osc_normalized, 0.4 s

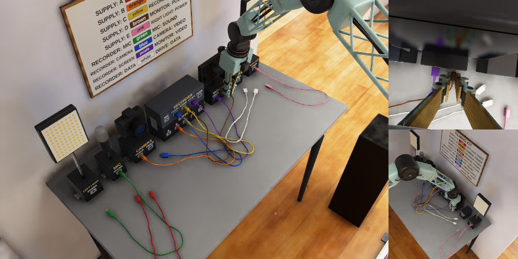R 1000 -248 56, 17 0 -99, 0 -100 0, 11. Base. Camera 211 726 1168, 49 -46 -74, -72 -69 -4

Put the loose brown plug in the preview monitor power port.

[0.044, 0.001, -0.004, 0.000, 0.000, 0.000, 1.00, 0.000, 0.000, 0.000]
